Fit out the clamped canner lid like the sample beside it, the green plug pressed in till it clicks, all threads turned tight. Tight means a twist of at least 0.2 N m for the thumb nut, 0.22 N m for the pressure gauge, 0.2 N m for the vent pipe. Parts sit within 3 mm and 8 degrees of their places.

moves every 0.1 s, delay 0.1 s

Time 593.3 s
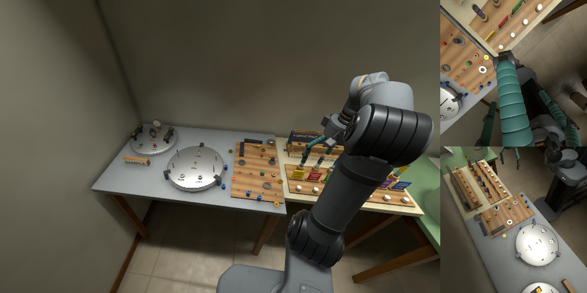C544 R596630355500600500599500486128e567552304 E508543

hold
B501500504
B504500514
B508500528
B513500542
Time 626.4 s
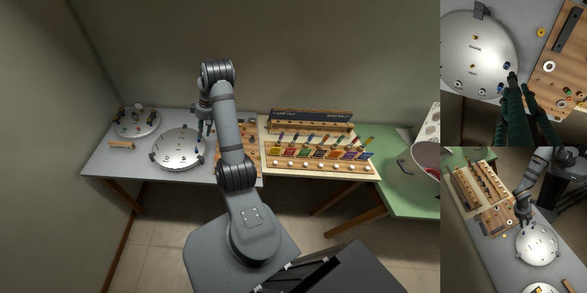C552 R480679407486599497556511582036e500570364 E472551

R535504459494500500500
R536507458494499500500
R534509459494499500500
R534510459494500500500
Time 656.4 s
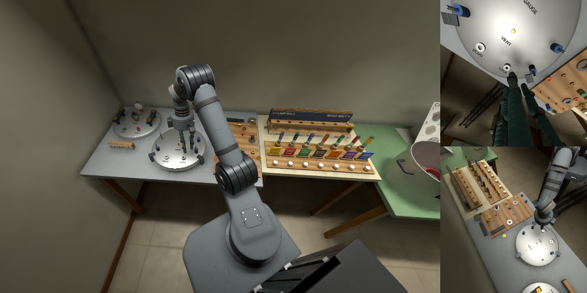C552 R459681385498598480519520596035e484572360 E472551

R555505482497478498500
R555506482497479498500
R553507482497479499500
R553507482496479499500
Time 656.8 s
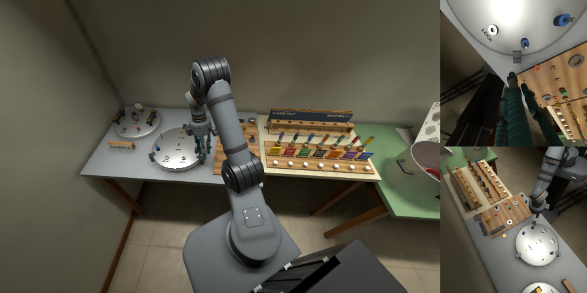C552 R485683376508597477484524596035e498566359 E472551

R553508482496480498500
R553509483496480498500
R551510483495481499500
R546511484495483499500
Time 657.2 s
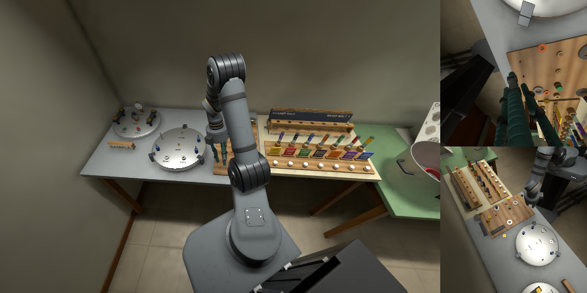C552 R508687369516596475456529585035e508565360 E472551

R539513486496485499500
R525514490497488499500
R513513494498493499500
R505509497499496499500
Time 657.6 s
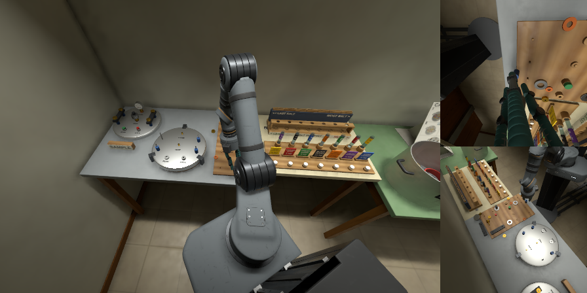C552 R522693364521594474440534573035e512568364 E472551

R502504499
R501501500
hold
hold
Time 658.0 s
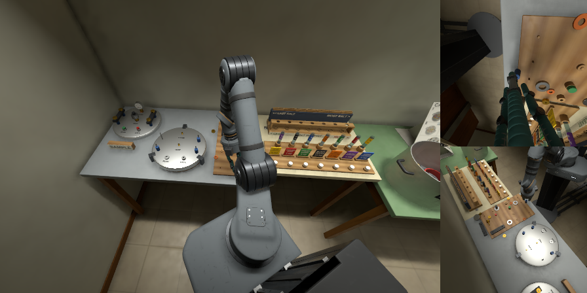C552 R524695363522594474439534571035e512569365 E472551

hold
R502507499
R504514498
R504516497
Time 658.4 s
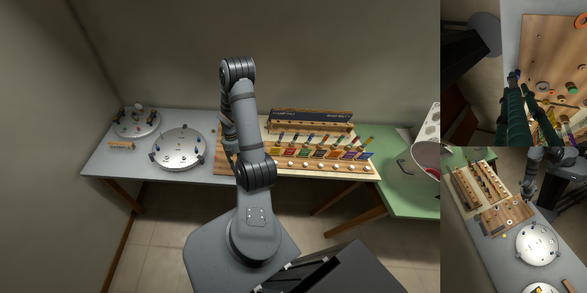C552 R524697363523594474439535571035e512571367 E472551

R503514497
R503512496
R502508497
R501504499
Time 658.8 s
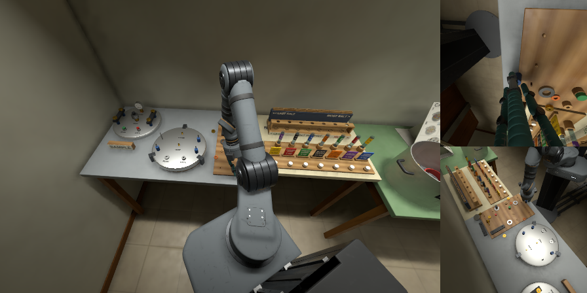C552 R526703361523594474439535571035e512575370 E472551

hold
hold
R500500500500500500490
hold
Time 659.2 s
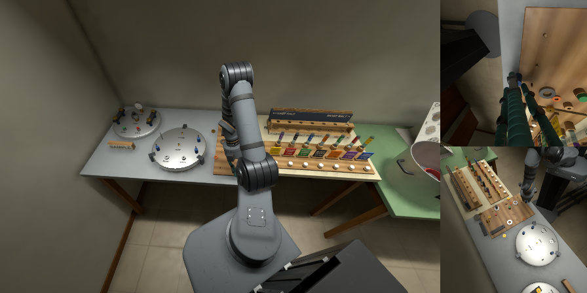C552 R526703361523594474439534571034e512576370 E472551

hold
hold
R500500500500500500489
hold
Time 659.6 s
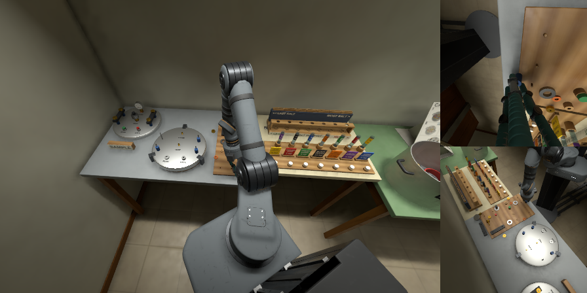C552 R526703361523594474439535571024e512576370 E472551

hold
hold
hold
hold
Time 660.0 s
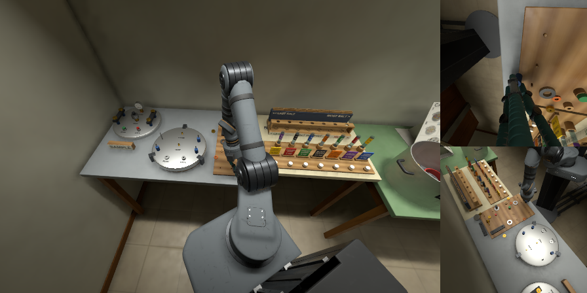C552 R526703361523594474439535571022e512576370 E472551

hold
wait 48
R499490500501502500500
R496480502502505500500
R487477507503511500500
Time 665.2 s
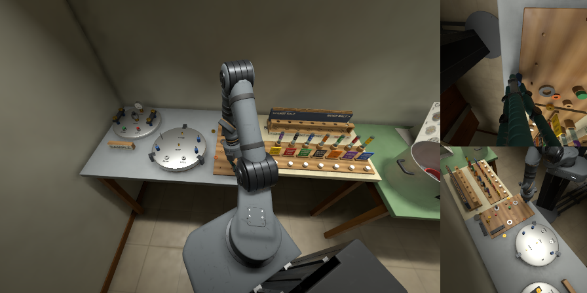C552 R525699362522594475441533574022e513572367 E472551

R476480512505517500500
R464482519506521500500
R456483522506524500500
R453483524506526501500
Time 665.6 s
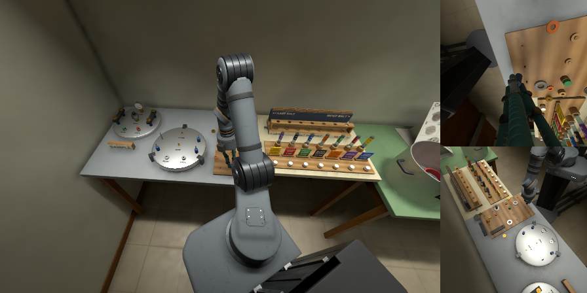C552 R513691368516596477462527588022e510567362 E472551

R453484524507526501500
R453485525506526502500
R452486525505527502500
R452486525505528503500
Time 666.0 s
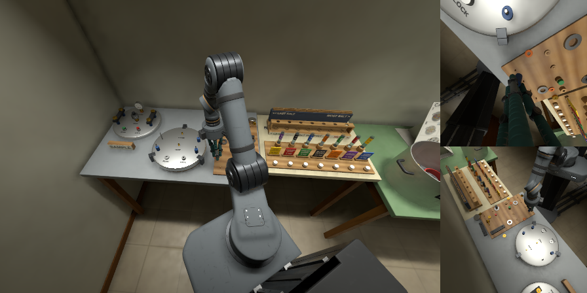C552 R493684378506598481499519598022e502565359 E472551

R452487525505528503500
R452487525504528503500
R452487525503528503500
R452488525502528504500
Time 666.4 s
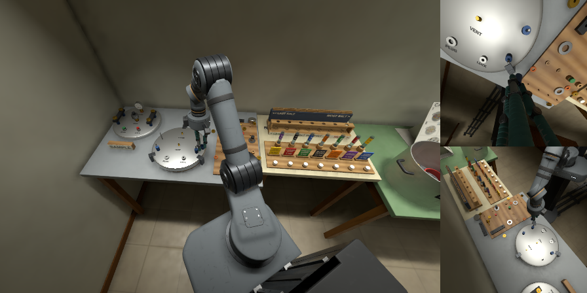C552 R470678390495599487543514589022e493567359 E472551

R451489525502528505500
R452489525501528505500
R452489525501528505500
R451489525500527505500
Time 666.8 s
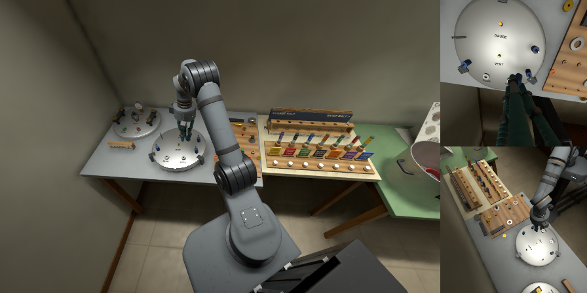C552 R449673401485599492575517564022e485572361 E472551

R451490525499527505500
R451491526499527506500
R451492526499526507500
R452493526498525507500
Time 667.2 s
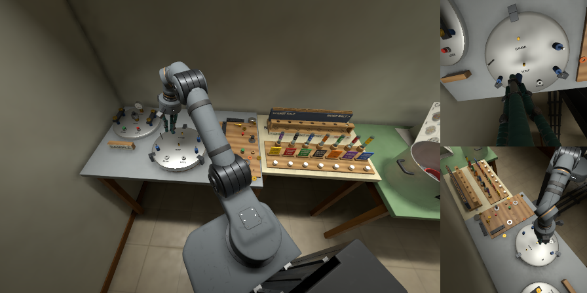C552 R428669411475597497592524530022e475582364 E472551

R456495524497524506500
R462500521497522506500
R470505518498519505500
R483510511499512504500
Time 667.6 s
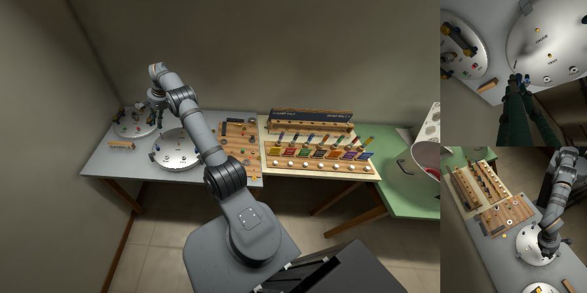C552 R413668419469595501595531501022e468595368 E472551

R494513505500506502500
R499509502
hold
R500501500
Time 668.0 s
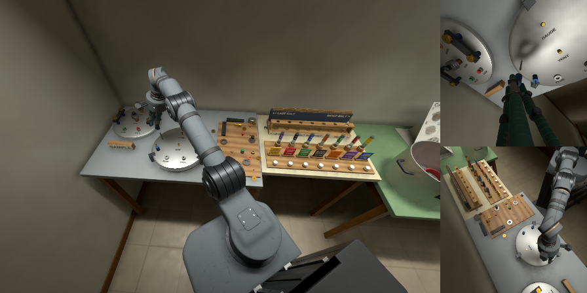C552 R410672421466594503594534492022e466601369 E472551

hold
R500500500
hold
hold
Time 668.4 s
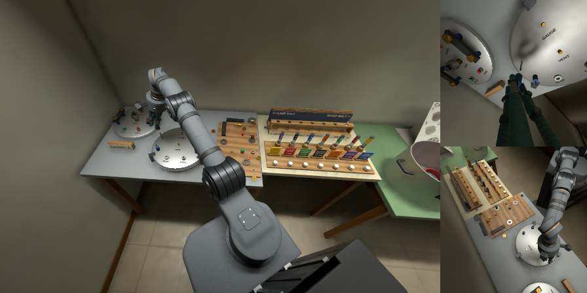C552 R410672421466594503594534492022e466601368 E472551

hold
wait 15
R500501500500500501500
R501507500500500502500
R502513499500500503500
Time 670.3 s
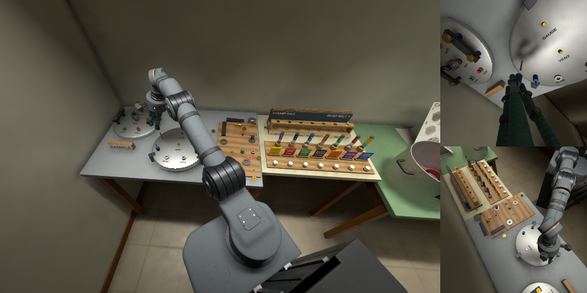C552 R410673421466594503594534493022e466600368 E472551

R502515499
R501512500501500501500
R500507500
hold
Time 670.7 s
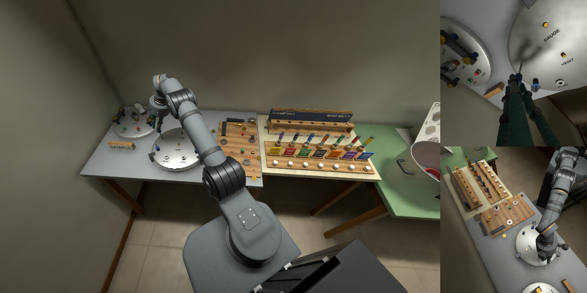C552 R411678420463593503593537493022e467598368 E472551

hold
hold
R500502500
R500505499
R500506500
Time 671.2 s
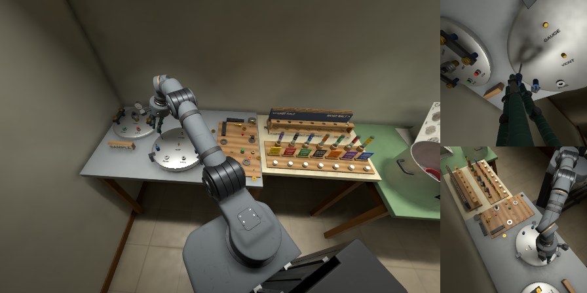C552 R410679420463593504593537493022e467598368 E472551

R500505500
R500503500
R500501500
hold
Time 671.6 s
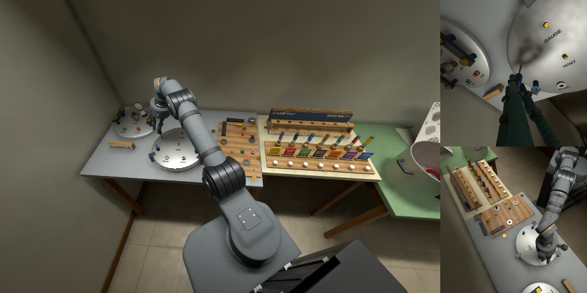C552 R410681420463593504593537493022e467599368 E472551

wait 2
R500503500
R500507500
R500508500
R500507500
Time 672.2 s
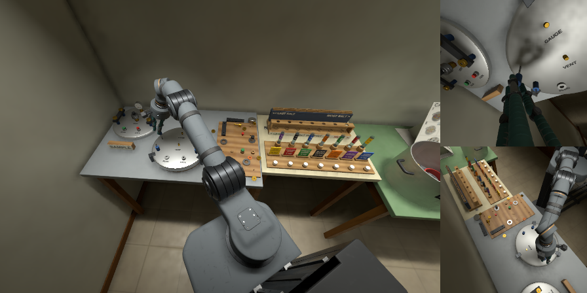C552 R410683420463593504593537493022e467599369 E472551

R500505500
hold
hold
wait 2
R500508500
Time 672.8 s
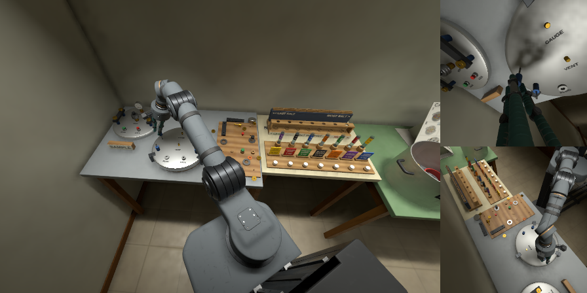C552 R410684420463593504593537493022e467600369 E472551

R500517500
R500520500
R500518500
R500513500
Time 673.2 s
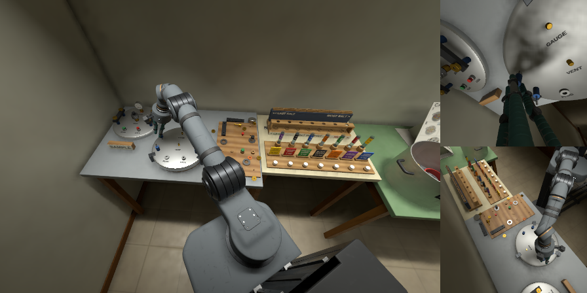C552 R410691420463593503593537493022e466604370 E472551

R500509500
R500505500
hold
R500501500
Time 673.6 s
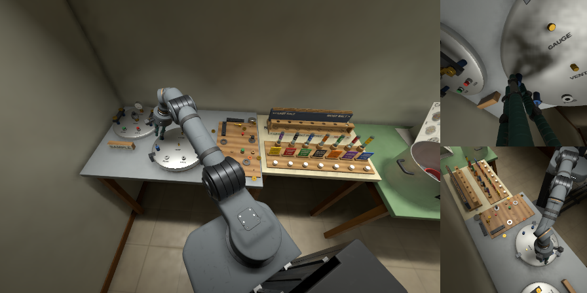C552 R410694420463593504593537493022e466606370 E472551

hold
hold
R500501500500500500513
hold
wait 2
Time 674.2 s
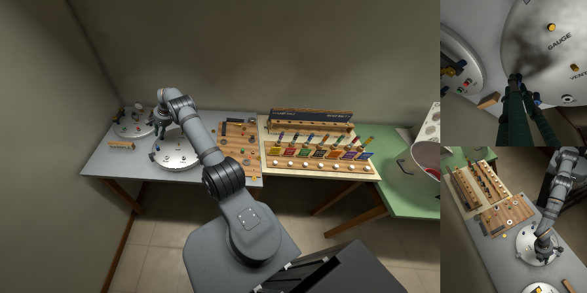C552 R410694420463593504593537493031e466606370 E472551

hold
hold
R505488500
R510476499
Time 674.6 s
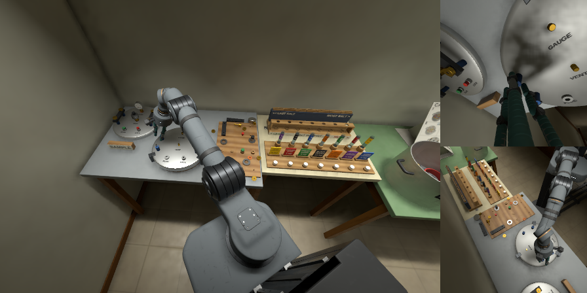C552 R411693420463593504593537493035e467604369 E472551

R514469500499502500500
R517471500498503499504
R527480504496507498500
R537490508495511497508
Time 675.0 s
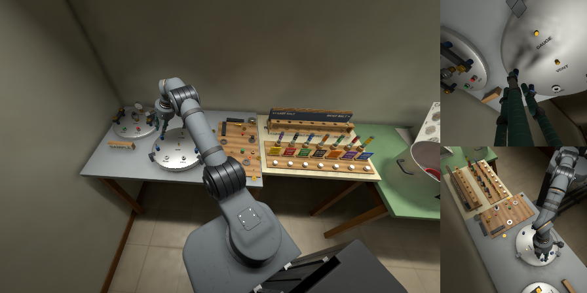C552 R417682421464593504593536489037e470595369 E472551

R549498513494514496500
R554501514494515495505
R555504514494516495500
R555506513494517495505
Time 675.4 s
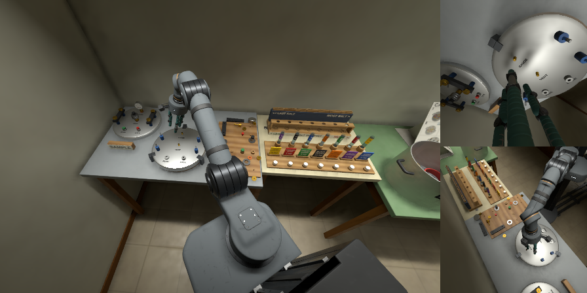C552 R441681426471596503589528464048e482591372 E472551

R556508514495517495500
R555508515495517495505
R555509515495518495500
R554510515496518495505
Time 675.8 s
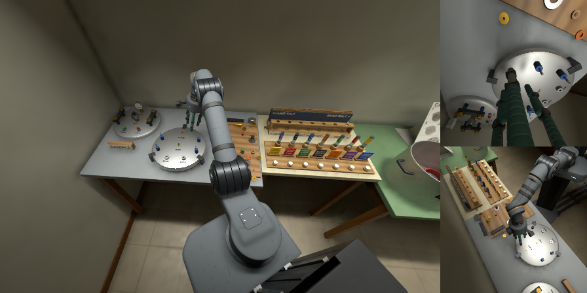C552 R464684433478598502578518440056e493593377 E472551

R554511515496517495500
R553512514496517495500
R555514515497517494500
R552515514498516495500
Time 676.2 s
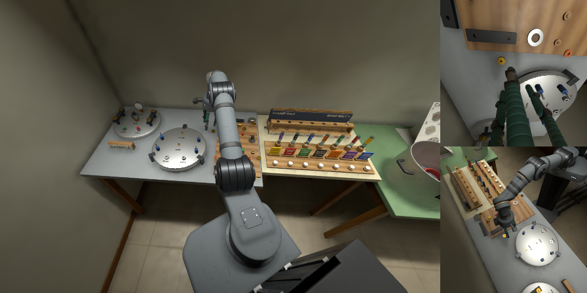C552 R488690439486599501561509421060e504600382 E472551

R546516512498515495500
R538517510498513496500
R523517507499509497500
R511516504500505498500
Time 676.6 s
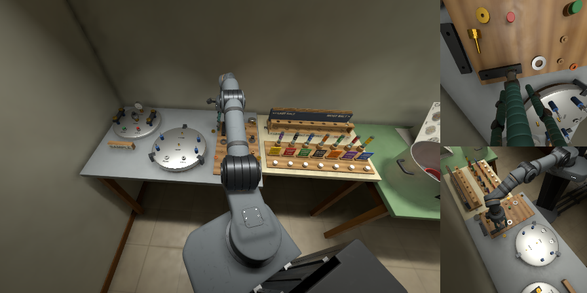C552 R503696443491600500546504411060e511608385 E472551

R502511502
R501505502501501499500
hold
hold
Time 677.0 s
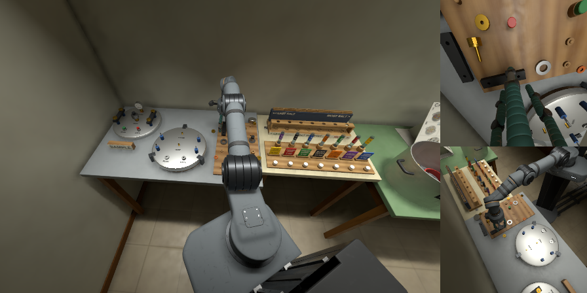C552 R505700444493600501543504410060e513613386 E472551

hold
hold
R498510499
R498518499
R498519499
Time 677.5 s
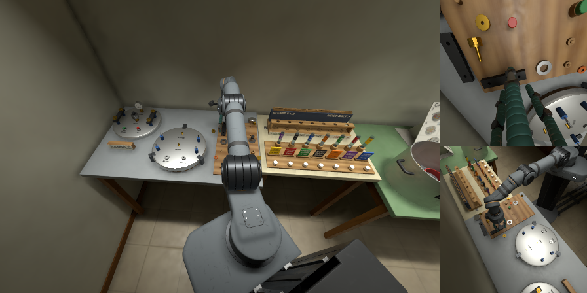C552 R505702443493600500543503410060e512616386 E472551

R498513501
R499507500
hold
hold
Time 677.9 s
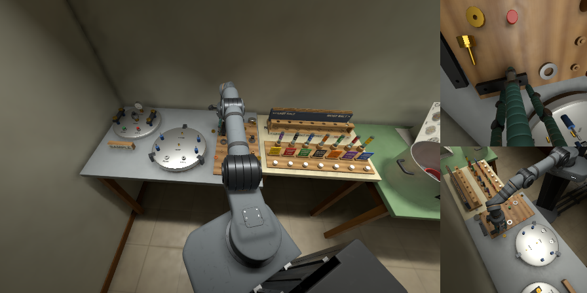C552 R504707443493600501543504410060e512618386 E472551

R500500501500500500486
hold
R500500500
hold
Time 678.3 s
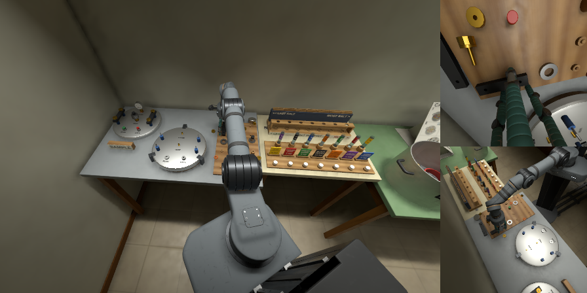C552 R504707443493600501543504410054e512619386 E472551

hold
hold
R500500500500500500485
hold
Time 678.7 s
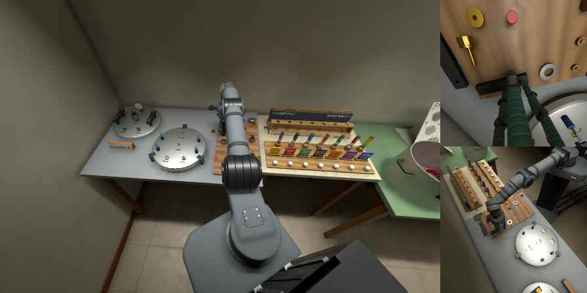C552 R504707443493600501543504410046e512618386 E472551

hold
hold
hold
hold
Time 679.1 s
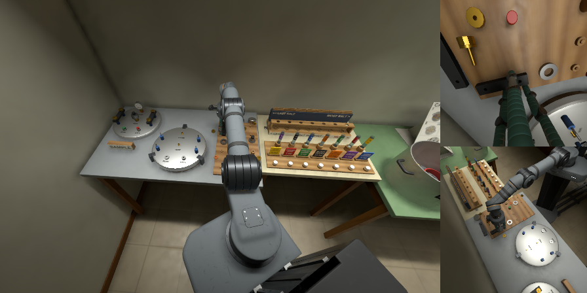C552 R504707443493600501543504410041e512618386 E472551

hold
hold
R499490500
R497479498
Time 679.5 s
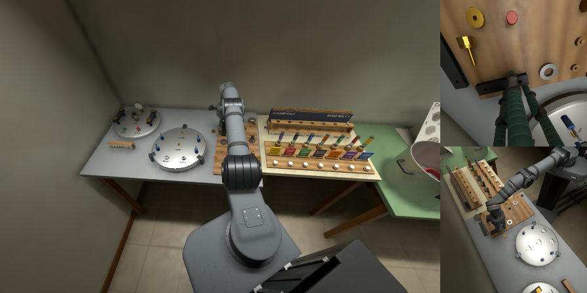C552 R504706443493600501543504410041e512617386 E472551

R491471491
R484469481
R477468473
R473468468
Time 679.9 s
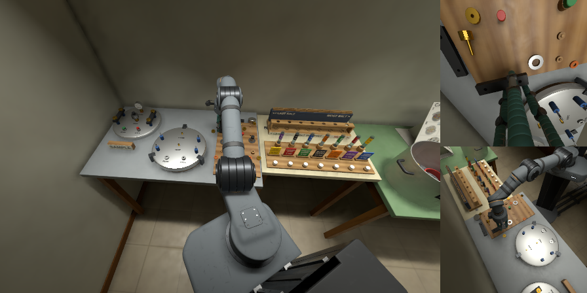C552 R499695438492600501543505410041e508604383 E472551

R471470466
R471472465
R470473464
R470474465
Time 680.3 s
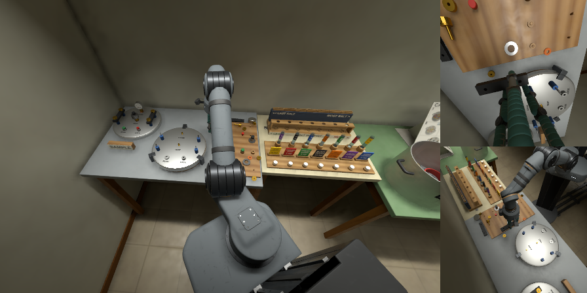C552 R485681422493600502543505410041e496580369 E472551

R470476465
R469478464
R470481466
R473485469
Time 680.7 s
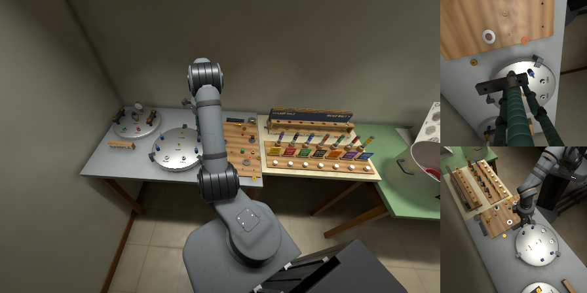C552 R472671407493600502543505410041e488569356 E472551

R477493473
R482500479
R490508489
R496512496
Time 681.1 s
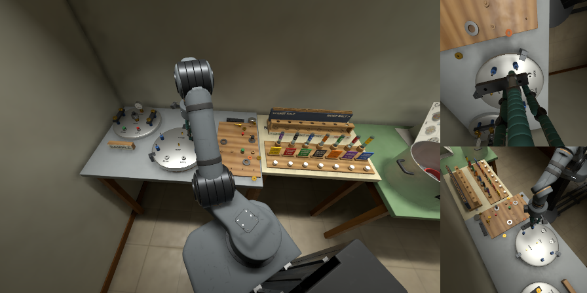C552 R465670399493600501543504410041e483565350 E472551

R500510500
R500505501
hold
R500500500
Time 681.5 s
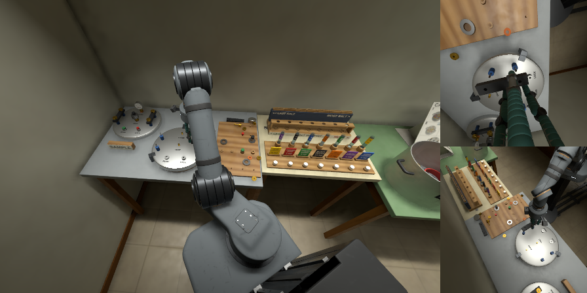C552 R464673398493600500543503410041e482567351 E472551

hold
hold
R500507500500500499500
R500514501499500498500
R500517501499500497500
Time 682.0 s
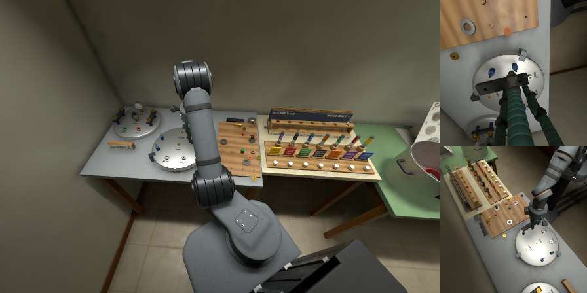C552 R464674399493600500543503410041e482567351 E472551

R500516502
R500514501
R500511500
R500506500
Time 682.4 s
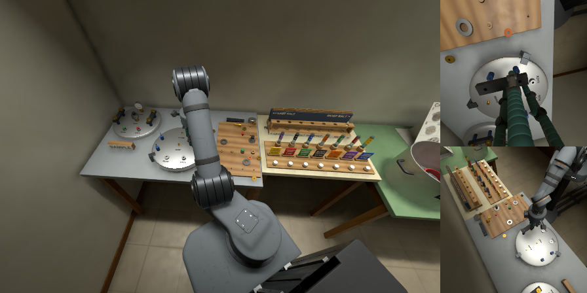C552 R465682399496600499543501410041e480572355 E472551

R500502500500500499500
hold
hold
R500501500
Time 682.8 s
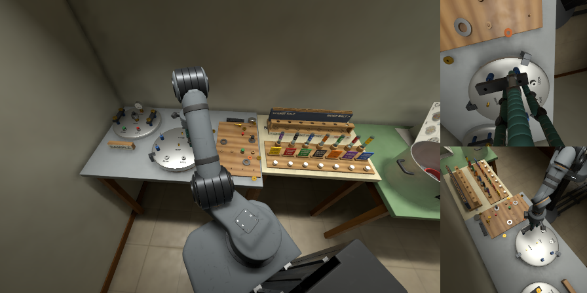C552 R465683399497600499543501410041e479572355 E472551

R500504500
R500505500
R500505500
hold
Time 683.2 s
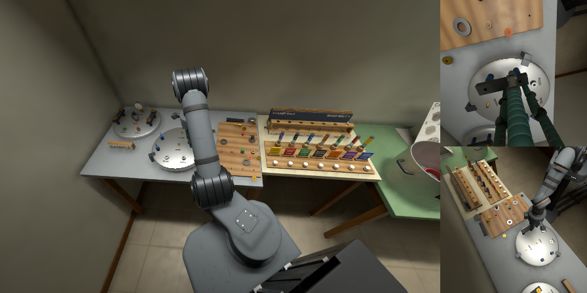C552 R464685399497600499543501410041e479573356 E472551

hold
hold
R500504500
R500507500
